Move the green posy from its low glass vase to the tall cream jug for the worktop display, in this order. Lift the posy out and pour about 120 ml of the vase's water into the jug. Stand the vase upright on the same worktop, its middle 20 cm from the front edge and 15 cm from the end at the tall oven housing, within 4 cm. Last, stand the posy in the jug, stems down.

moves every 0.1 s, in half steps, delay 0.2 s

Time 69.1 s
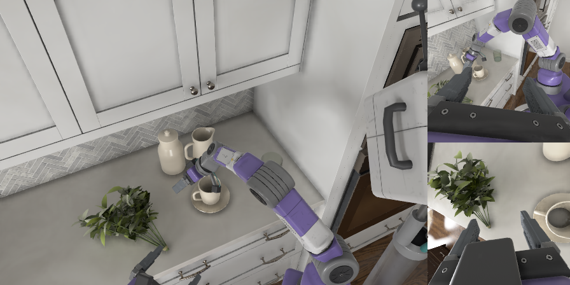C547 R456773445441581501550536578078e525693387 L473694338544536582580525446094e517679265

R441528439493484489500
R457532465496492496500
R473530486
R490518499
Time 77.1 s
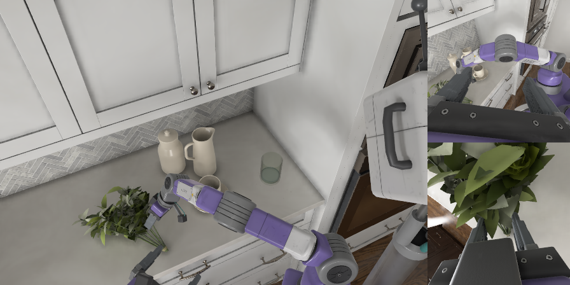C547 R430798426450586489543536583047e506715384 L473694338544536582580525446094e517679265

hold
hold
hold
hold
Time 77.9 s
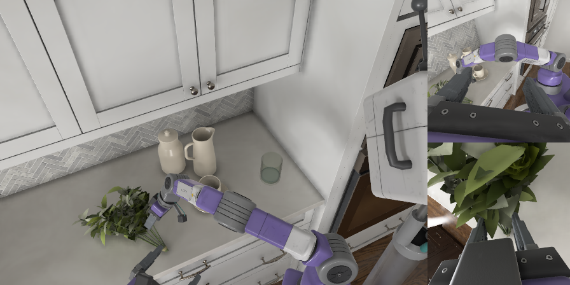C547 R430798426450586489543536583047e506715384 L473694338544536582580525446094e517679265

hold
hold
hold
hold
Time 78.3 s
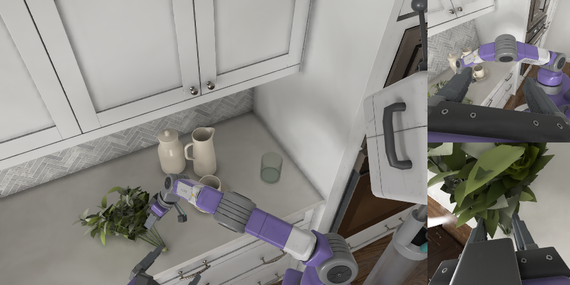C547 R430798426450586489543536583047e506715384 L473694338544536582580525446094e517679265

hold
hold
hold
hold
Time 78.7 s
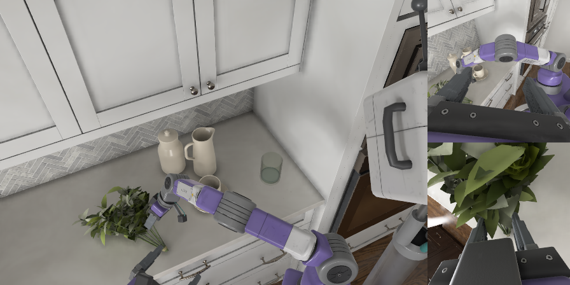C547 R430798426450586489543536583047e506715384 L473694338544536582580525446094e517679265

hold
hold
hold
hold
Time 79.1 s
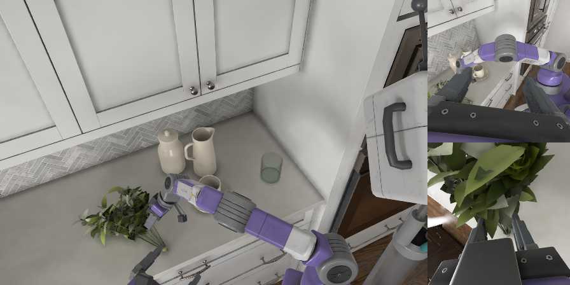C547 R430798426450586489543536583047e506715384 L473694338544536582580525446094e517679265

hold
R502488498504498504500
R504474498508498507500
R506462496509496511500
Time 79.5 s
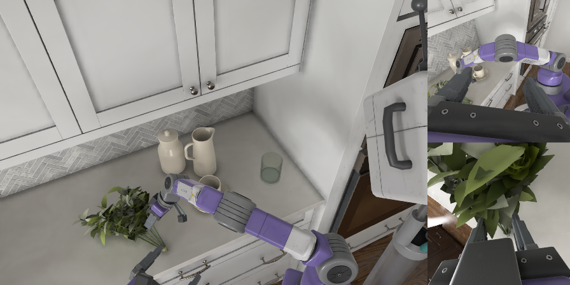C547 R430798426450586489543536583047e506714384 L473694338544536582580525446094e517679265

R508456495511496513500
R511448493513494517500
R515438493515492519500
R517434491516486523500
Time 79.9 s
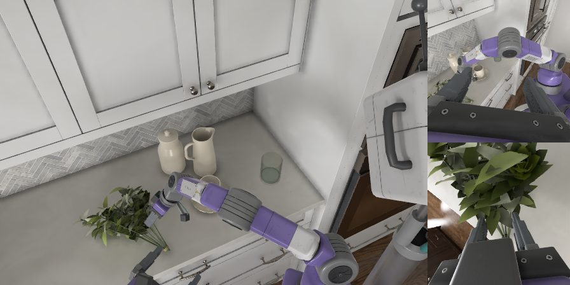C547 R432790425443582494538533587048e512705381 L473694338544536582580525446094e517679265

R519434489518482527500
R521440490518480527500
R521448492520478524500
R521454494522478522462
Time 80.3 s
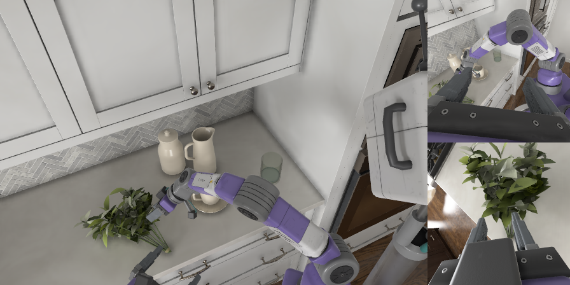C547 R435776423429570496523528593044e525692383 L473694338544536582580525446094e517679265

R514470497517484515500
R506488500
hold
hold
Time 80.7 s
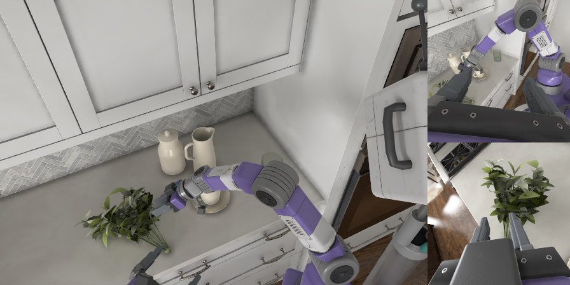C547 R439768422421561495507517598030e532688386 L473694338544536582580525446094e517679265

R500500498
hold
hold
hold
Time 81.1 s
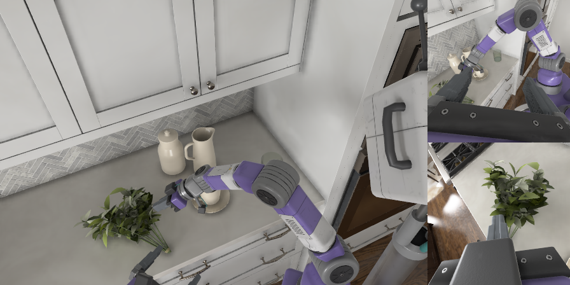C547 R439768422421561495507517598000e532687386 L473694338544536582580525446094e517679265

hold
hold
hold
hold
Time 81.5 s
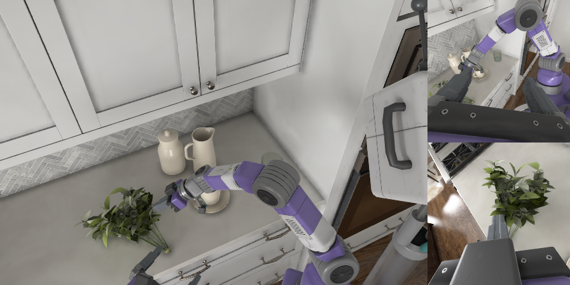C547 R439768422421561495507517598000e532687386 L473694338544536582580525446094e517679265

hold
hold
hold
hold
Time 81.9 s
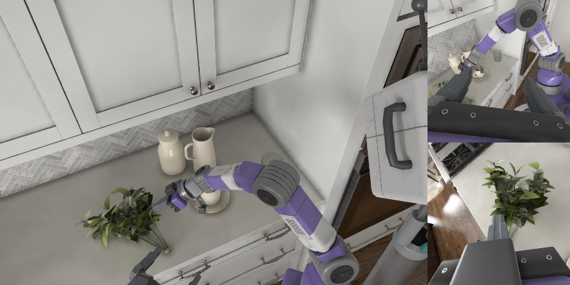C547 R439768422421561495507517598000e532688386 L473694338544536582580525446094e517679265

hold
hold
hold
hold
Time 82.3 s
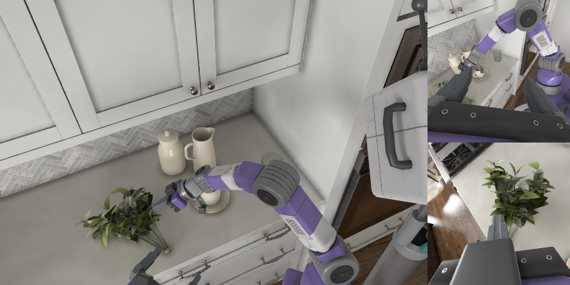C547 R439768422421561495507517598000e532688386 L473694338544536582580525446094e517679265

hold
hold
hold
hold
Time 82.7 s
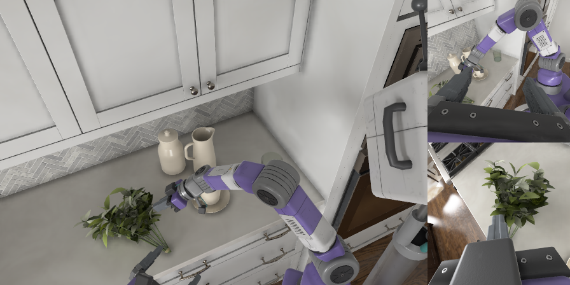C547 R439768422421561495507517598000e532688386 L473694338544536582580525446094e517679265

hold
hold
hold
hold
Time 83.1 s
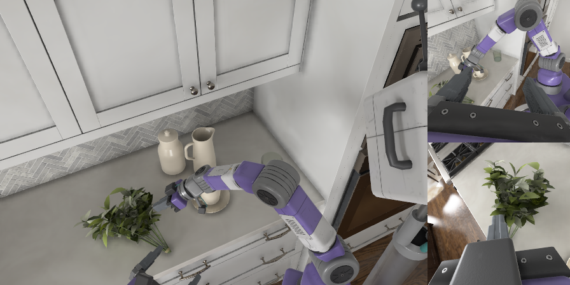C547 R439768422421561495507517598000e532688386 L473694338544536582580525446094e517679265

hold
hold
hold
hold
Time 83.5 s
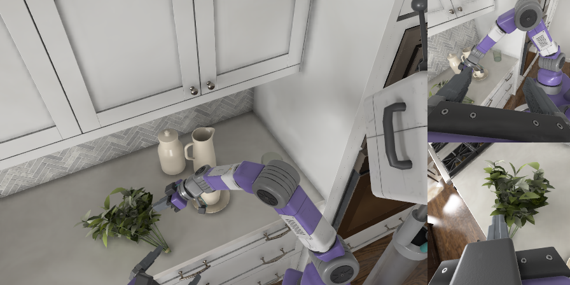C547 R439768422421561495507517598000e532688386 L473694338544536582580525446094e517679265

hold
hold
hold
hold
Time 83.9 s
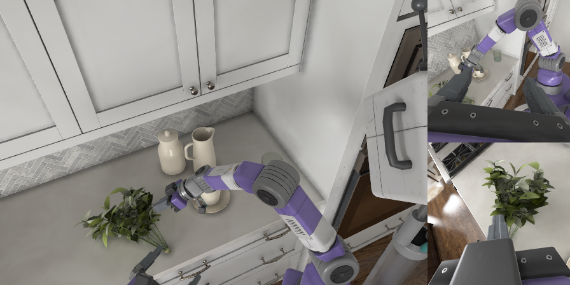C547 R439768422421561495507517598000e532688386 L473694338544536582580525446094e517679265

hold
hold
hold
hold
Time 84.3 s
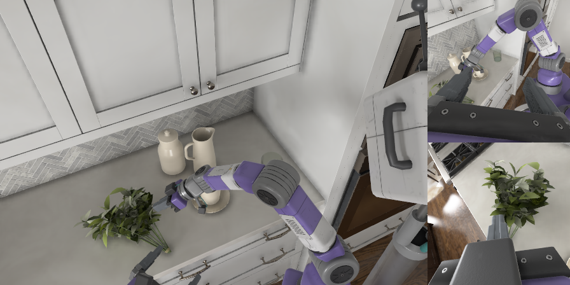C547 R439768422421561495507517598000e532688386 L473694338544536582580525446094e517679265

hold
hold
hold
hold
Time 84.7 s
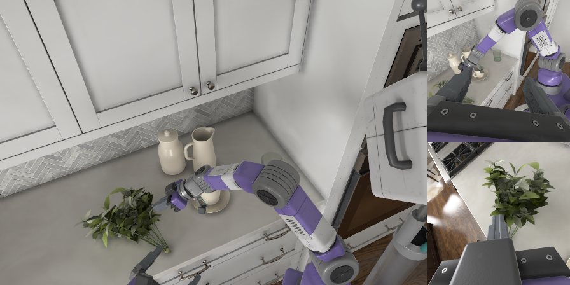C547 R439768422421561495507517598000e532688386 L473694338544536582580525446094e517679265

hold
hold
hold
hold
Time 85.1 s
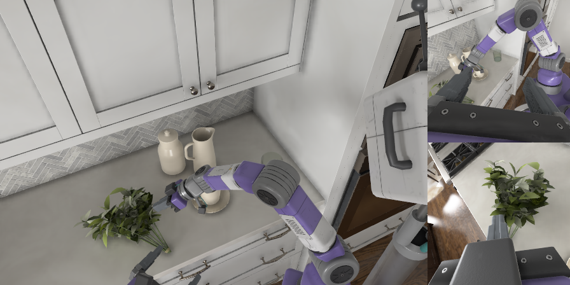C547 R439768422421561495507517598000e532688386 L473694338544536582580525446094e517679265

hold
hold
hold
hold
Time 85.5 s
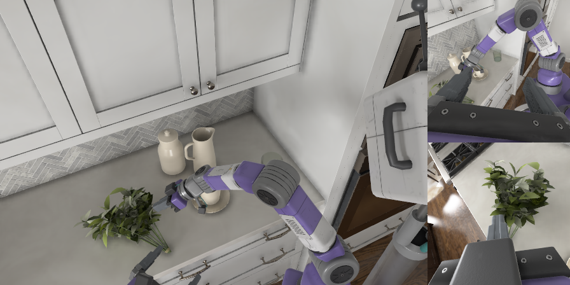C547 R439768422421561495507517598000e532688386 L473694338544536582580525446094e517679265

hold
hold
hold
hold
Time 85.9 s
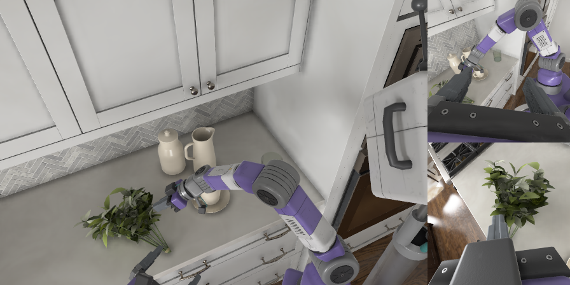C547 R439768422421561495507517598000e532688386 L473694338544536582580525446094e517679265

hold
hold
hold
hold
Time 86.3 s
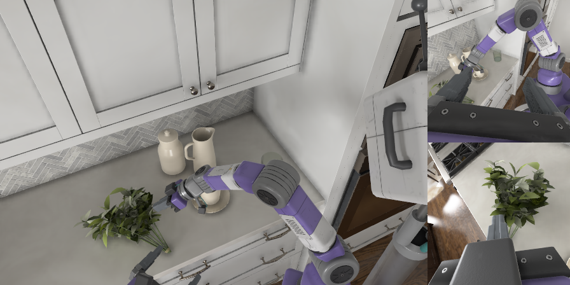C547 R439768422421561495507517598000e532688386 L473694338544536582580525446094e517679265

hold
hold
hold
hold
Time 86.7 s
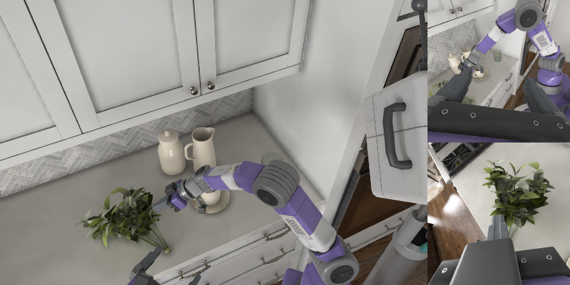C547 R439768422421561495507517598000e532688386 L473694338544536582580525446094e517679265

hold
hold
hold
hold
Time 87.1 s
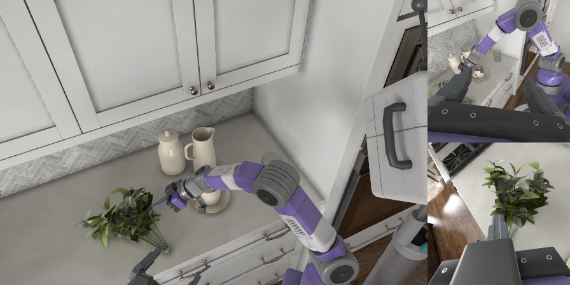C547 R439768422421561495507517598000e532688386 L473694338544536582580525446094e517679265

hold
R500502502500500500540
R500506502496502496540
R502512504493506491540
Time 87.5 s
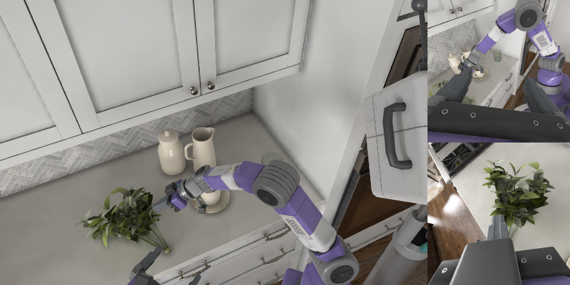C547 R439768422421561495507517598000e532688386 L473694338544536582580525446094e517679265

R504520506489512485540
R505528508485514481540
R505530508484516477540
R505532510482516475540
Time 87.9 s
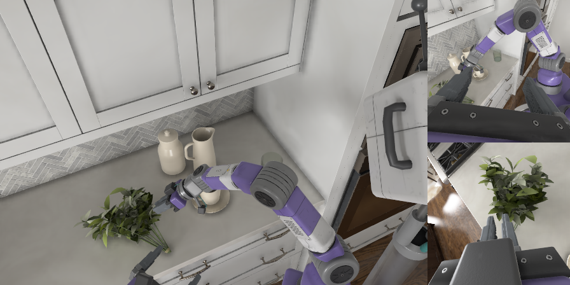C547 R440771423426567495514523596029e528689385 L473694338544536582580525446094e517679265

R504532506480516476529
R506532506482516477500
R505530508482516477500
R505526508484516479500
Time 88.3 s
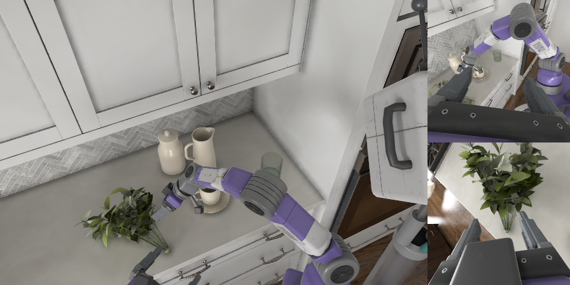C547 R441778425438578493530531590079e521695382 L473694338544536582580525446094e517679265

R504522506487512485500
R502514504491508489500
R502506502
hold
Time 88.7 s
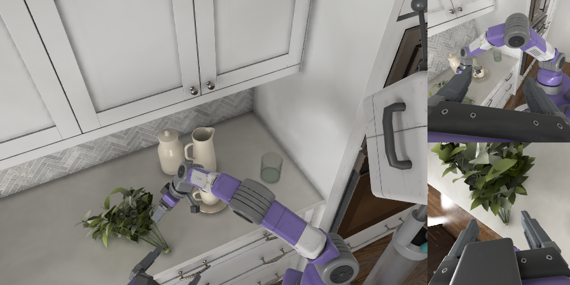C547 R442783426449585490543535583079e515700381 L473694338544536582580525446094e517679265

hold
hold
hold
hold
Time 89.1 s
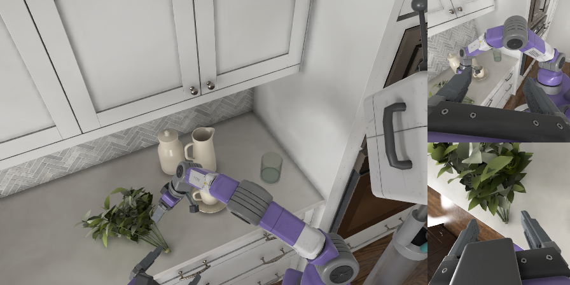C547 R442783426450586490544536582079e515701381 L473694338544536582580525446094e517679265

hold
hold
hold
hold
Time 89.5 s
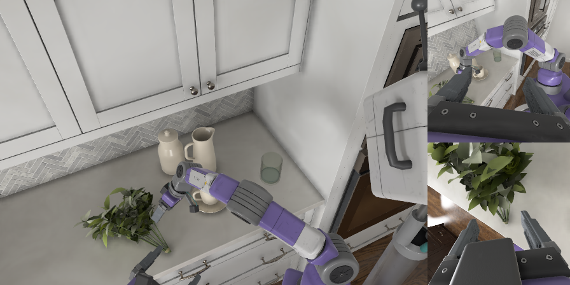C547 R442783426450586490544536582079e515701381 L473694338544536582580525446094e517679265

hold
hold
hold
hold
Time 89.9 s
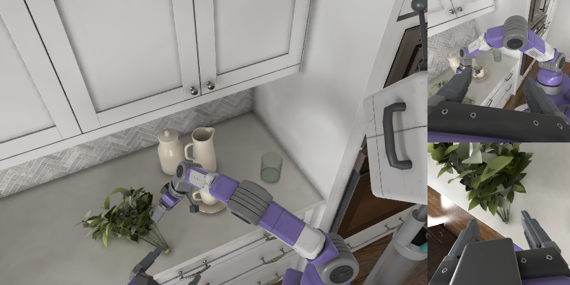C547 R442783426450586490544536582079e515701381 L473694338544536582580525446094e517679265

hold
hold
hold
hold
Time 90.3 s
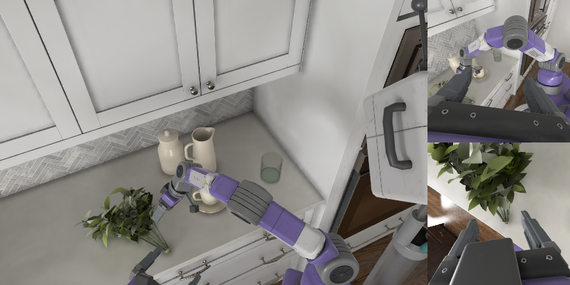C547 R442783426450586490544536582079e515701381 L473694338544536582580525446094e517679265

hold
hold
hold
hold
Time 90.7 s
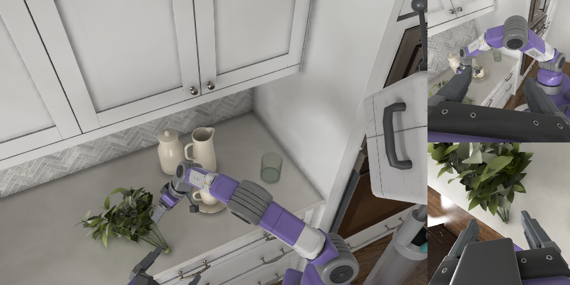C547 R442783426450586490544536582079e515701381 L473694338544536582580525446094e517679265

hold
hold
hold
hold
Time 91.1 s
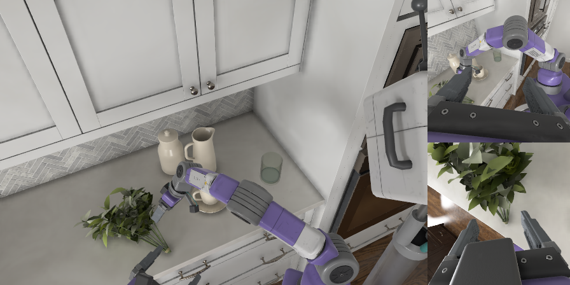C547 R442783426450586490544536582079e515701381 L473694338544536582580525446094e517679265

hold
hold
hold
hold
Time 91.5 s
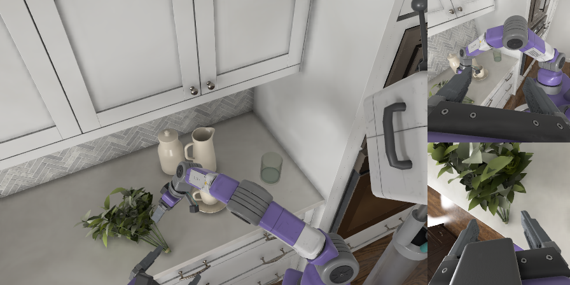C547 R442783426450586490544536582079e515701381 L473694338544536582580525446094e517679265

hold
hold
hold
hold
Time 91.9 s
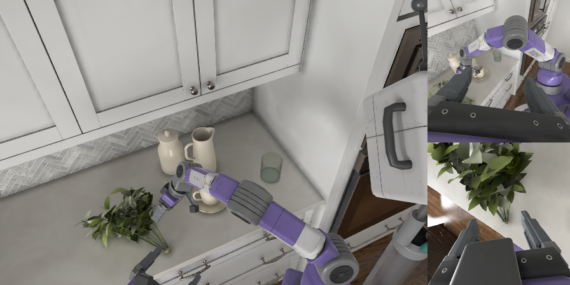C547 R442783426450586490544536582079e515701381 L473694338544536582580525446094e517679265

hold
hold
R492512495500502500500
R483526493
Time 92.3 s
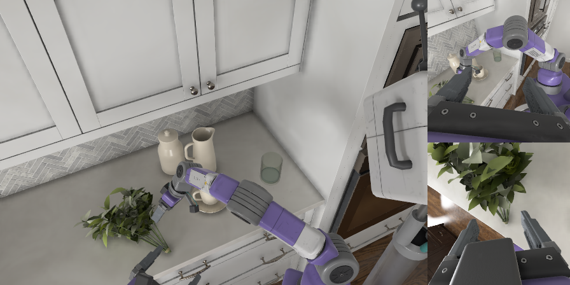C547 R442783426450586490544536582079e515701381 L473694338544536582580525446094e517679265

R479534492502502500500
R477536492502504502500
R480532494
R482528495
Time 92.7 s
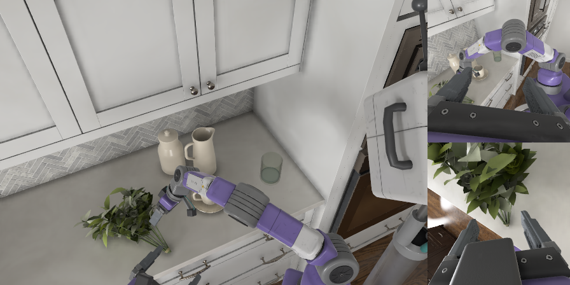C547 R438789425450586491546535582079e512705381 L473694338544536582580525446094e517679265

R484526497
R484526497
R486524499
R488520497
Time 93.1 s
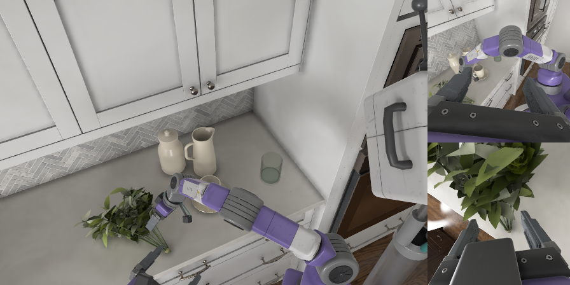C547 R434795424449586492546535581079e509709381 L473694338544536582580525446094e517679265

R494510500
hold
hold
R500500500500500500460
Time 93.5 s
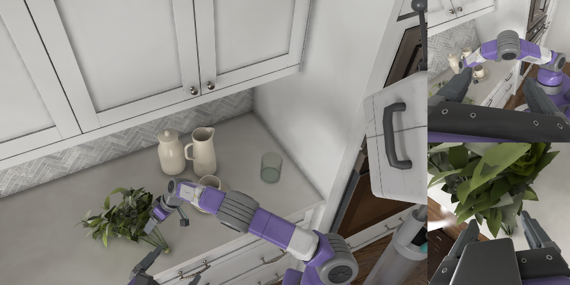C547 R432798424449586492546535581079e508711382 L473694338544536582580525446094e517679265

R500500500500500500460
R500502500500500500460
hold
R500500500500500500460
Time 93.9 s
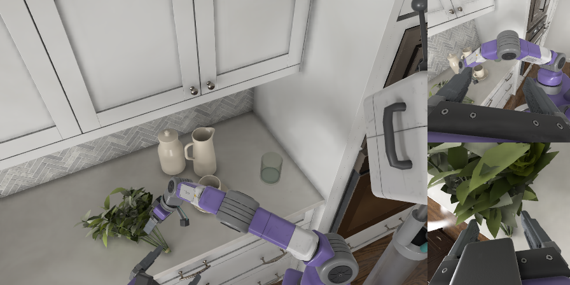C547 R432798424449586492546535581078e508711382 L473694338544536582580525446094e517679265

R500500500500500500460
R500500500500500500490
R500500500500500500490
R500500500500500500490
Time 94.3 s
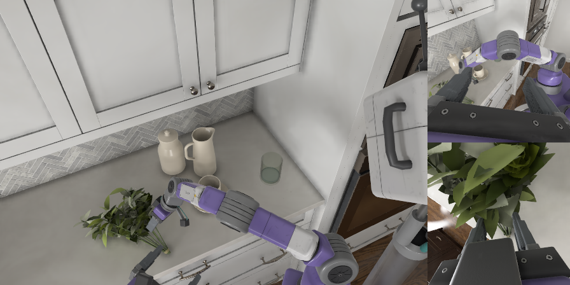C547 R432798424449586492546535581049e508711382 L473694338544536582580525446094e517679265

hold
hold
hold
hold
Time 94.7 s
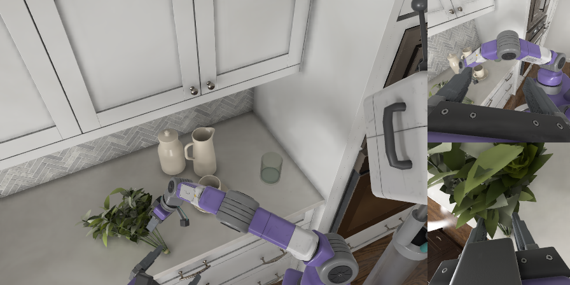C547 R432798424449586492546535581047e508711382 L473694338544536582580525446094e517679265

hold
hold
hold
hold
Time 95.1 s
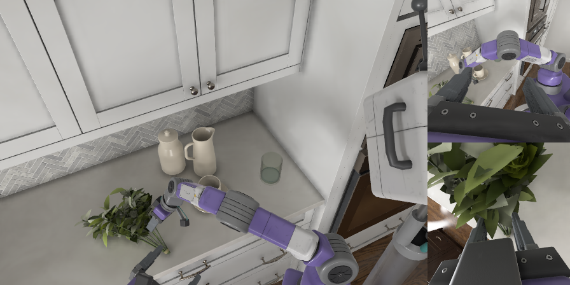C547 R432798424449586492546535581047e508711382 L473694338544536582580525446094e517679265

hold
hold
hold
hold
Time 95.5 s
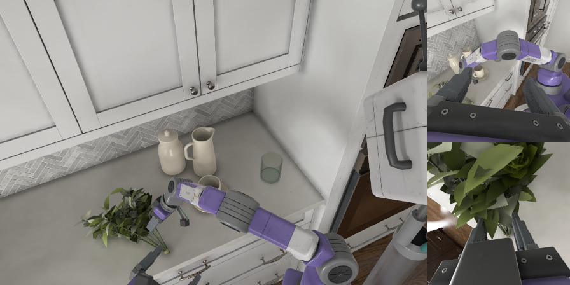C547 R432798424449586492546535581047e508711382 L473694338544536582580525446094e517679265

hold
hold
hold
hold
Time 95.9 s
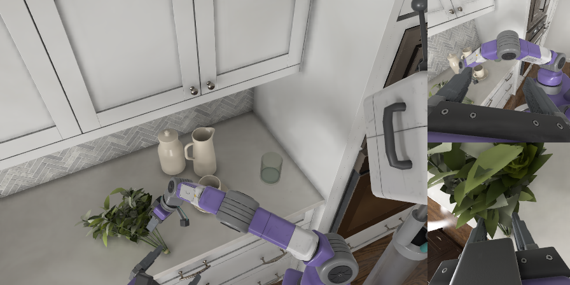C547 R432798424449586492546535581047e508711382 L473694338544536582580525446094e517679265

hold
hold
hold
hold
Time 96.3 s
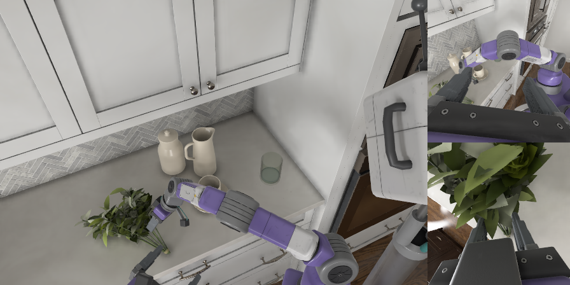C547 R432798424449586492546535581047e508711382 L473694338544536582580525446094e517679265

hold
hold
hold
hold
